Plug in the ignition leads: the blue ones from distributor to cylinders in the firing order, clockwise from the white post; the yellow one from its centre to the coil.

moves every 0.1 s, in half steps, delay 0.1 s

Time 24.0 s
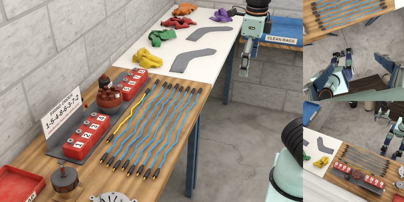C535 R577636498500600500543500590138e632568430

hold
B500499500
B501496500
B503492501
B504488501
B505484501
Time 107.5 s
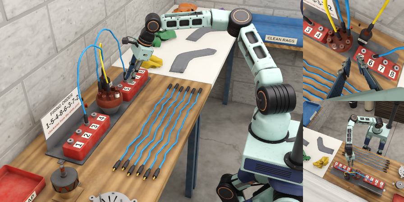C535 R472695587463593503466483593024e585630577

R547510520520484473500
R547510520520484473500
R547510520520484473500
R546508518520484473500
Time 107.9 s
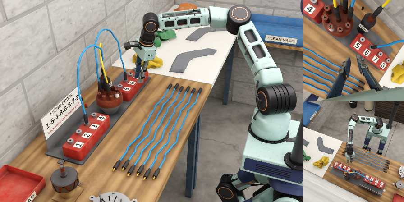C535 R484698591483597516450478583024e582625573

R546508518520484473500
R546510523520484473500
R545514525519484474500
R543516526519484474500
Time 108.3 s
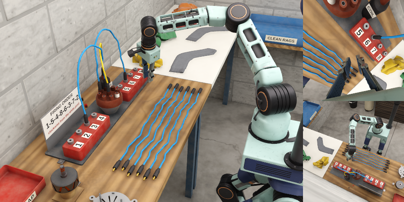C535 R494700596500596529435478573024e580622571

R542518529520484473500
R542518529520484473500
R542518529521484475500
R542518529521484475500
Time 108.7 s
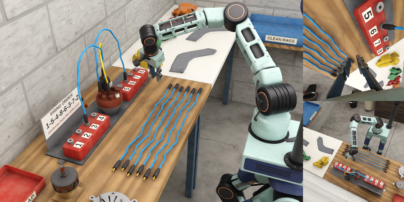C535 R503703602514589544423482561024e578621569

R542518529520484473500
R540518530519484474500
R540518528519484475500
R536520525518486476500
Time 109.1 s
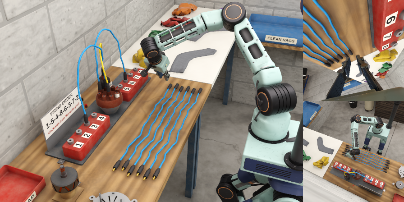C535 R513707608524577559413490549024e576621568

R530526521517488479500
R519532513512490483500
R511530508510492489500
R504524503506496493500
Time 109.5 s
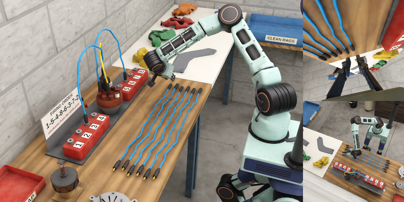C535 R518712612529567569409498541024e574623569

R500516500
hold
R502500499500500500500
hold
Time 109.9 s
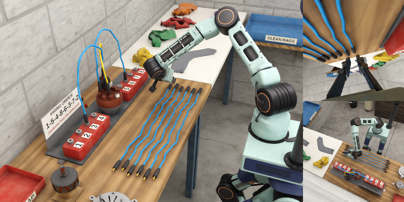C535 R518716613530564571408500539024e572625569

R500500500
R498506505
R495516509
R493524512500500500497
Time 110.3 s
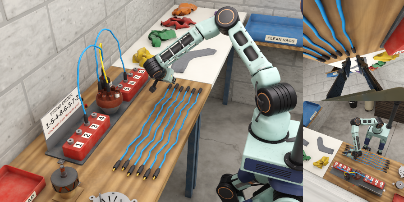C535 R518716613530564571408500539024e571625569

R492528515
R494528512e493528514
R497530504e499536521
R498524501e502532519
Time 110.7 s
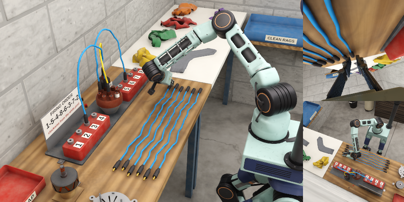C535 R517722616530564571408500539021e570630572

R500516500
hold
R500504500
R500504500500500500490
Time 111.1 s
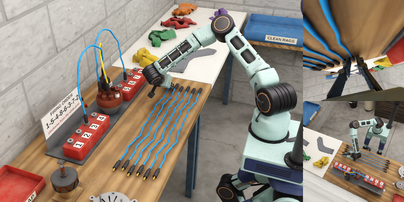C535 R517725616530564571408500539021e570634574

R500504500500500500490
R501504502498500501490
R500504500498500501485
hold
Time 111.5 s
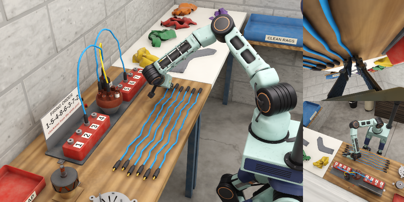C535 R517725616530564571408499539014e570635574

R500504500
hold
hold
R500494500497504504500
R500484500495508509500
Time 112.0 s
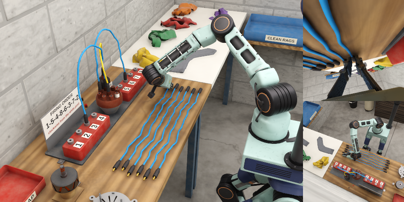C535 R517725616530564571408499539013e570634574

R500464500492512517500
R500450500491516522500
R501450502490520525500
R500458504489520527500
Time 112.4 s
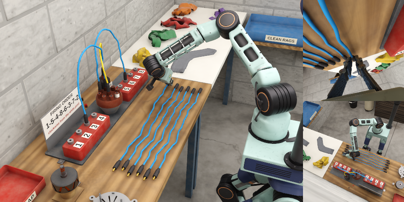C535 R517719616528571565412491547013e575630574

R502468508489522527500
R505476511489522527500
R504480514489522527500
R504482514489520527500
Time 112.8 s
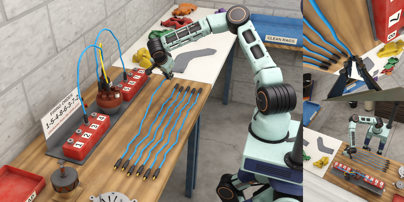C535 R517711617521582553426478564013e587625575

R506484513489520527500
R506484513487522528500
R504482514487522528500
R504482514487522528500
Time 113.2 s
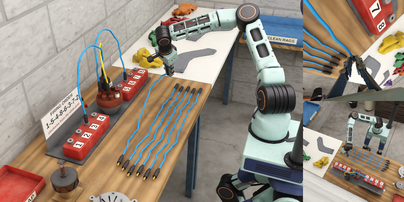C535 R518707620512589544441471575013e594625576

R504482514489522527500
R504484514489522527500
R504484514487522528500
R504482514487520528500
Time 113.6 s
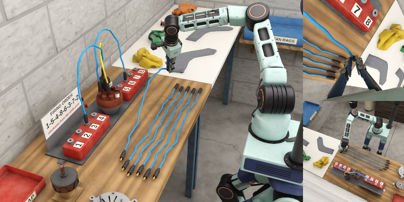C535 R519703623499594535461467586013e604625578

R504482514489520527500
R504482514489522527500
R500484513489522529500
R493486512489522527500e538522506
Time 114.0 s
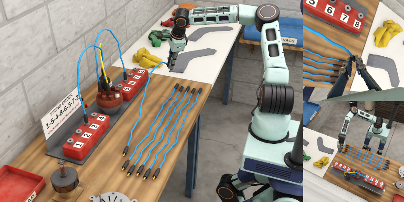C535 R520699626484595528483470594013e614627578

R475488512487522528500
R456490514487522528500
R440496513489520527500
R429496514489522527500
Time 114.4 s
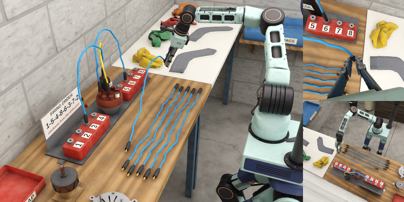C535 R515697629468592523505477597013e619632580

R425496515489522529500
R426496513489520529500
R425498515489520527500
R425500520490520525500
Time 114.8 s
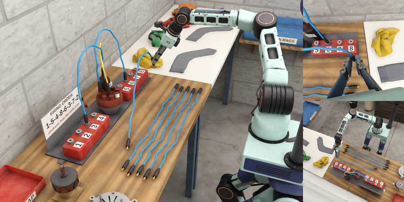C535 R497696632451584522526490596013e611638584

R424506522492516521500
R430508524495512518500
R446514521497510512500
R465516514499506507500
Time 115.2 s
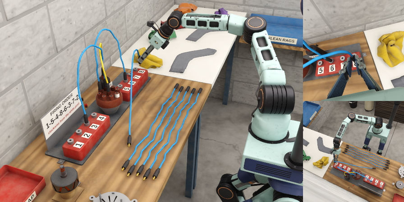C535 R483697637442579523536500593013e603643586

R483514506500502504500e487502500
R496510502e496492497
hold
hold
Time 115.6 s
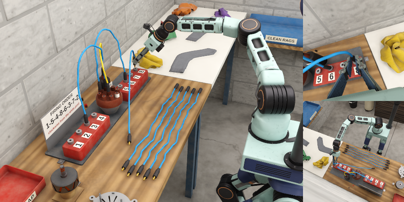C535 R478700639440576524539502592013e600644586

hold
R500500500
hold
hold
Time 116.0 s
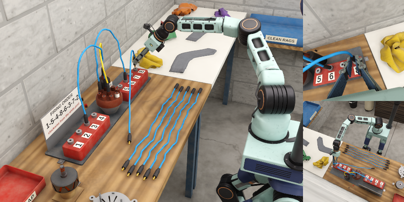C535 R478700639440576524539502592013e600643586

hold
R501506502
R501514502498500501500
R501518502
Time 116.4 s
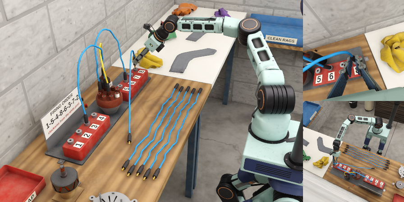C535 R478701639440577524539502592013e600644586

R502516499
R502522499499500498500
R500530500496500497500
R500540500495500494500
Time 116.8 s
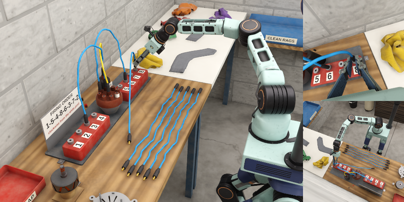C535 R479703639440576524539502592013e600645586

R501546497494500492500e487506500
R501556497494500492500e482502500
R501564497493500490500e480508500
R501566497
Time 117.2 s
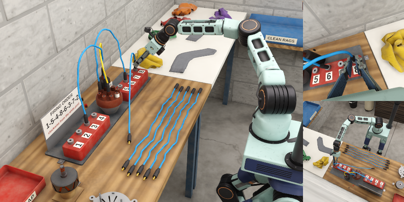C535 R479705639439576523539503592013e599645586

R501556497
R501544497493500490500
R499530498497500493500
R500516500498500496500
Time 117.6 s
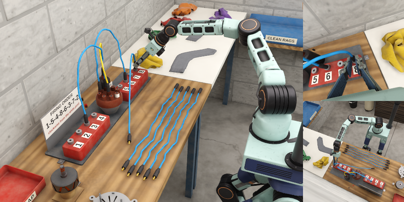C535 R479706639440576523539503592013e599644586

R500502500499498498500
R498500501
hold
hold
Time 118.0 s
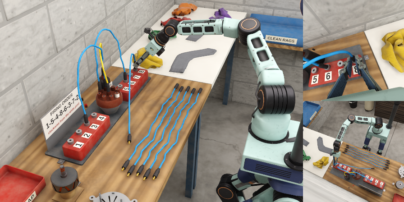C535 R479706639440576523539503592013e599643586

R500500500500500500500
hold
R500500500500500500510
R500500500500500500509
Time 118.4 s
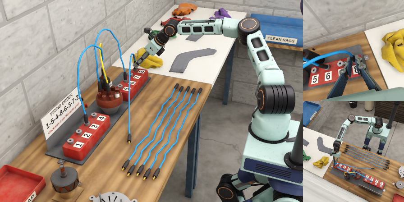C535 R479706639440577523539503592013e599643586

hold
hold
hold
R507498497
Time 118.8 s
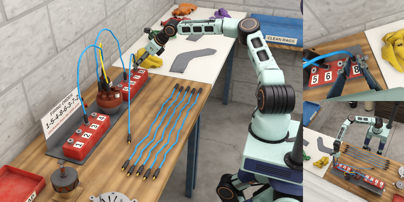C535 R479706639440577523539503592023e599643586

R522496490497502499500
R535492477493506494500
R545488463488508493503
R537488447481512489500
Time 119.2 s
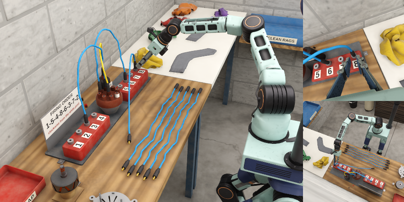C535 R484704635442579522542505591023e603640585

R523492436475516485504
R507494426472518482500
R499496428472520482500
R495496425472520482500
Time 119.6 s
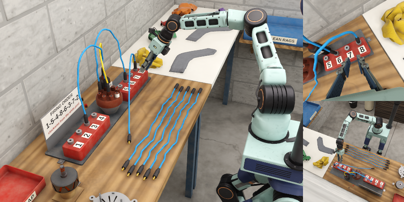C535 R488702621453587514554516583027e603632581

R495496425472518482503
R498494426472518482500
R498496426472520482500
R496496427472520482500
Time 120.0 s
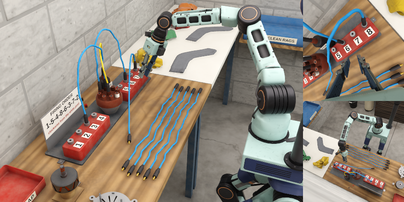C535 R487701603467595499569525567030e593627578

R495494423470518483503
R495494425470518483500
R497496424470520483500
R495498423472520482500
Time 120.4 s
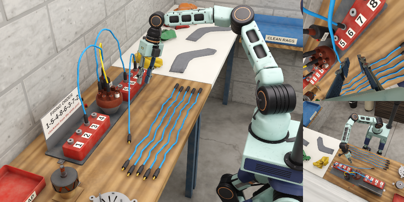C535 R486700586478596481582529550033e586627576

R489500421472520482500
R484508419472518482500
R479514419472518482500
R476516416470520483500
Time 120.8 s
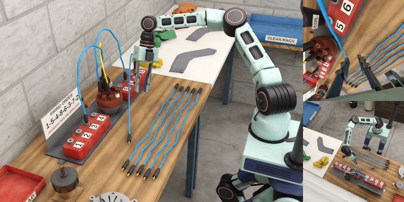C535 R483701568487592464591526531033e578630575

R474518417471520485500
R474518417473520484500
R473518415472520482500
R472518413470520483500
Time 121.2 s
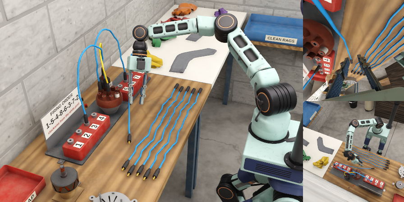C535 R478705552490585449597520514033e572634575

R472516418471518485500
R473518420473518484500
R475522423473520484500
R483526440476518487500
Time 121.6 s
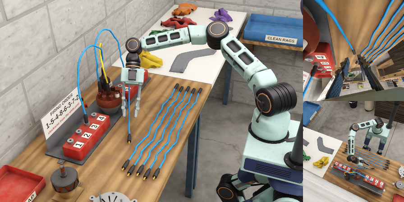C535 R472709534492574433600508497033e564642574

R488530459482512491500
R492530477486508493500
R496524491491506495500
R500514500
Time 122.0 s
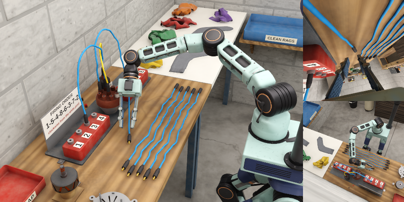C535 R469715526491565425599500488033e561650575

hold
hold
R501502497
R505512491
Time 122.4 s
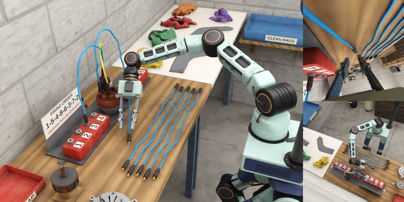C535 R469716526490564424599500487033e561651576

R510520484500500500497
R511526481
R509526482e501492497
R506528490e496496497
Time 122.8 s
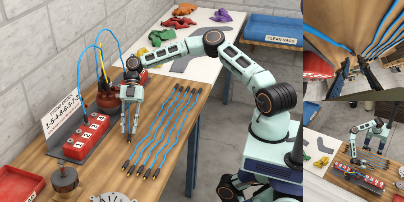C535 R471722522490564424599500487030e562651576

R503528496e497504499
R500522500e496508500
R500512500e498508501
hold
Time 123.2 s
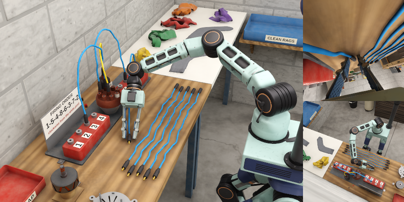C535 R472726522490564424599500487030e561652576

R500506500
R500506500502500499490
R500506500502500499490
R500506500500500500490
R500506500500500500476
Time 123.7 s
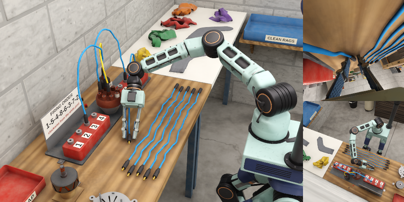C535 R472726522490564424599500487024e561652576

hold
hold
hold
hold
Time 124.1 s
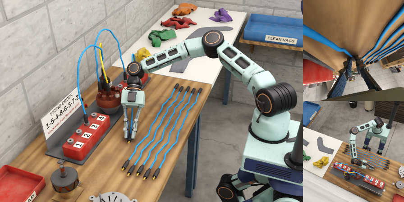C535 R472726522490564424599500487014e561653576

hold
hold
hold
R498502501502500499500
R498494501506498499500
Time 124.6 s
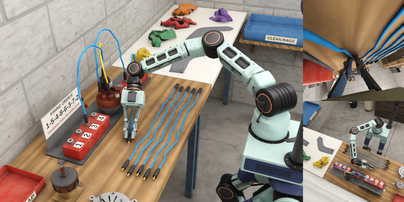C535 R472726522490564424599500487014e561653576

R498480501512496503500
R500456500519492507500
R500442504526488508500
R494444510532486507500
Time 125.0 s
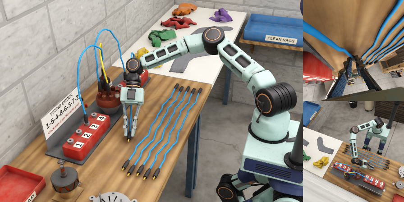C535 R471721522491570429599503490014e561646574

R487452515535486508500
R482464522533486509500
R479470525533486509500
R478474528535486508500
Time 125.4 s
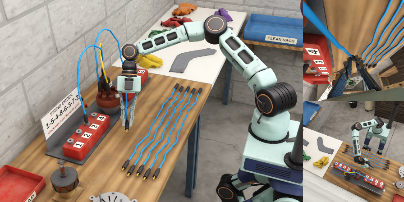C535 R469710525493585448599510503014e559631566

R478474528536486510500
R478476528536486510500
R477476526536486510500
R477474526533486509500
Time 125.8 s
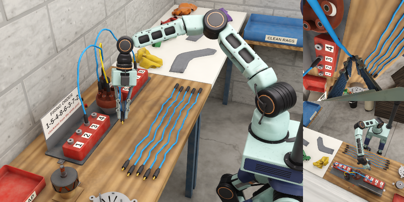C535 R464705531491595471598514517014e556623557

R478474528535486508500
R478474528536486510500e496478473
R477474526536486510500e499482478
R478474528534486511500e497484479
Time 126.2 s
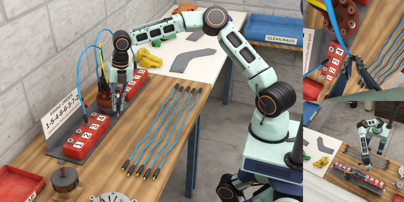C535 R459699537487599496594514531014e555617550

R477474526535486508500e498490486
R478474528536486510500e497488484
R478472528536486510500e501482478
R479472525533486509500e499490485
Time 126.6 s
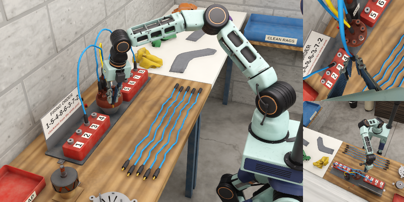C535 R454693543479596519589510544014e554614546

R477474526533486509500e498496490
R471478533533488509500e496502495
R470482539530488508500e492508502
R462492547525490506500e486514504
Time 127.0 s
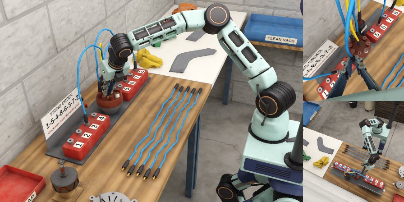C535 R448687551469585542583502556014e553614544

R459500553520492506500e482528513
R464510546513494505500e483534519
R476516533508496503500e488528517
R488514517
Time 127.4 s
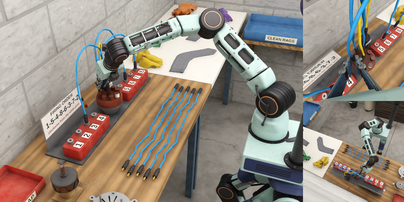C535 R441687560465579551580497560014e550619546

R497510504501500502500
R500506500
R500502500
hold
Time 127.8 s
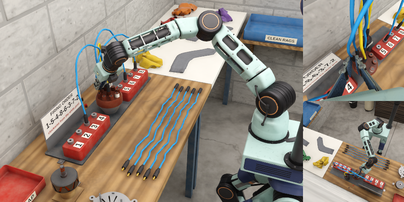C535 R439690562463577552580497560014e549621547

hold
R500502500497500504500
R501506502494500507500
R503506501496500506500
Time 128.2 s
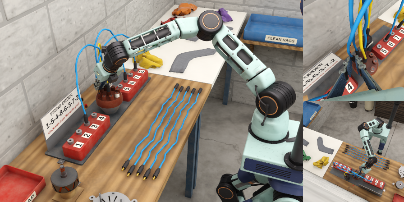C535 R439690562462578551580500560014e549621548

R502508499
R500512500
R500518500
R502522499499500498500
